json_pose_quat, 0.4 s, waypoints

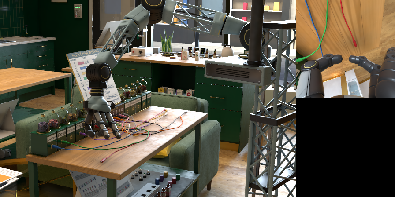R 398 701 975, -16 22 -96, -98 8 18, 17, tips 0 -21 158, 30 122 159, 0 19 160, -30 122 159. Base. Camera -1015 1937 1569, 65 -73 -22, -74 -67 2
{"arm": {"position": [0.398, 0.701, 0.975], "rotation": [0.014, -0.664, 0.735, 0.137], "gripper": 0.017, "thumb": [0.000, -0.021, 0.158], "index": [0.030, 0.122, 0.159], "middle": [0.000, 0.019, 0.160], "ring": [-0.030, 0.122, 0.159]}, "base": [0.000, 0.000, 0.000]}

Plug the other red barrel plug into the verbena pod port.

{"arm": {"position": [0.338, 0.700, 0.949], "rotation": [0.042, -0.795, 0.594, 0.119], "gripper": 0.018, "index": [0.030, 0.126, 0.156], "ring": [-0.030, 0.126, 0.156]}, "base": [0.000, 0.000, -0.001]}
